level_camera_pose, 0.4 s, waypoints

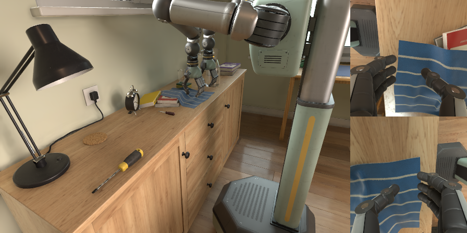R 182 369 1250, -1 100 -1, 86 1 -51, 33, tips 0 -27 144, 23 24 147, 0 24 147, -23 24 147. L 79 370 1081, 0 100 -1, -86 0 50, 47, tips 0 33 145, 23 -31 146, 0 -32 146, -23 -32 146. Base. Camera 667, -2 43 90, 100 6 0
R546592563499600499586501449033t500500500i500500500m500500500r500500500 L520592520500600499414500550047t500500500i500500500m500500500r500500500 B500500500

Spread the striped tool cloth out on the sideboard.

R545604563499600500586501449034t500499500 L520604520501600500414501551035t500493500i500506500m500507500r500507500
